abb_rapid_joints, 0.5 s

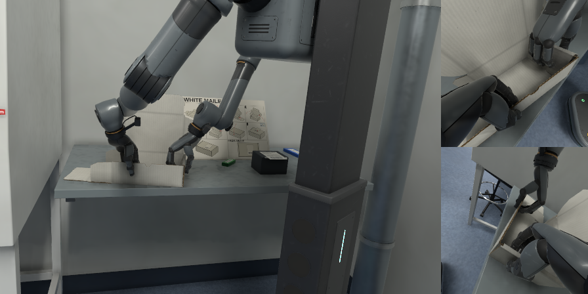R joints 70 29 -130 88 0 -25 109, 433 -8 850, -11 -9 -99, 73 67 -14, 17, tips 17 32 123, 25 65 124, 6 67 124, -14 67 120. L joints 24 24 -38 69 58 -61 -26, 516 143 846, -33 5 -94, -58 77 25, 0, tips 18 -40 121, 24 -55 123, 6 -55 122, -13 -53 121. Torso joints 872. Base. Camera -470 831 1224, 64 -74 -22, -74 -67 8
T_ROB_R: MoveAbsJ [69.8,29.0,-129.8,87.9,0.2,-24.6,108.9], vmax, fine, tool0;
T_ROB_R: g_MoveTo 17.5;
T_ROB_R: Set_thumb [16.8,32.2,122.6];
T_ROB_R: Set_index [25.2,65.0,124.5];
T_ROB_R: Set_middle [5.6,67.4,124.5];
T_ROB_R: Set_ring [-14.4,67.4,120.4];
T_ROB_L: MoveAbsJ [24.0,24.3,-37.6,68.8,57.5,-60.8,-26.5], vmax, fine, tool0;
T_ROB_L: g_MoveTo 0.0;
T_ROB_L: Set_thumb [18.1,-39.8,121.5];
T_ROB_L: Set_index [24.2,-54.9,122.8];
T_ROB_L: Set_middle [5.6,-55.2,122.3];
T_ROB_L: Set_ring [-13.1,-52.9,120.7];
Set_torso [871.6];
Set_base [0.0,0.0,0.0];

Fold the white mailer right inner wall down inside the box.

T_ROB_R: MoveAbsJ [67.9,27.6,-129.4,84.6,0.3,-23.4,108.5], vmax, fine, tool0;
T_ROB_R: g_MoveTo 2.2;
T_ROB_R: Set_thumb [19.6,55.3,113.3];
T_ROB_R: Set_index [24.0,49.8,119.3];
T_ROB_R: Set_middle [5.6,59.4,121.5];
T_ROB_R: Set_ring [-14.3,63.4,120.5];
T_ROB_L: MoveAbsJ [24.6,24.0,-37.8,67.3,57.8,-61.0,-27.1], vmax, fine, tool0;
T_ROB_L: Set_thumb [20.7,-64.0,109.9];
T_ROB_L: Set_index [23.3,-41.9,117.6];
T_ROB_L: Set_middle [5.6,-50.3,120.1];
T_ROB_L: Set_ring [-13.2,-51.8,119.8];
Set_torso [870.8];
